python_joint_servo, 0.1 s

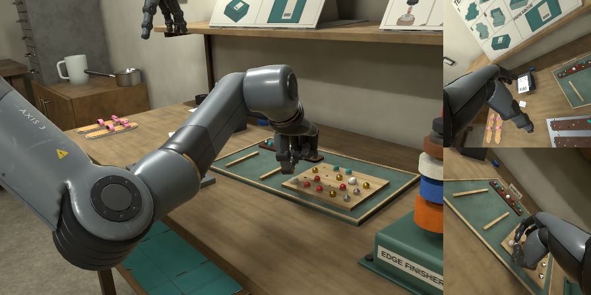R joints 5 46 0 102 41 -66 9, 574 -438 49, 1 -1 -100, 100 2 1, 0, tips 17 34 107, 25 56 109, 6 44 67, -13 42 60. L joints 103 30 -70 68 -109 82 -120, 618 -94 323, 0 0 -100, -100 0 0, 96, tips 17 13 122, 29 -106 123, 6 -107 125, -18 -107 121. Torso joints 649. Camera -114 -773 392, 75 56 -35, 57 -82 -8
right.servo_j([0.087, 0.810, 0.008, 1.781, 0.722, -1.153, 0.163])
right.gripper.move(0.000)
right.move_thumb(0.017, 0.034, 0.107)
right.move_index(0.025, 0.056, 0.109)
right.move_middle(0.006, 0.044, 0.067)
right.move_ring(-0.013, 0.042, 0.060)
left.servo_j([1.799, 0.531, -1.228, 1.185, -1.899, 1.431, -2.096])
left.gripper.move(0.096)
left.move_thumb(0.017, 0.013, 0.122)
left.move_index(0.029, -0.106, 0.123)
left.move_middle(0.006, -0.107, 0.125)
left.move_ring(-0.018, -0.107, 0.121)
torso.move(0.649)

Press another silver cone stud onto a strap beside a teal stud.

right.servo_j([0.015, 0.748, -0.037, 1.945, 0.560, -1.207, 0.343])
right.move_thumb(0.018, 0.038, 0.105)
right.move_index(0.025, 0.052, 0.106)
right.move_middle(0.006, 0.044, 0.066)
right.move_ring(-0.013, 0.042, 0.059)
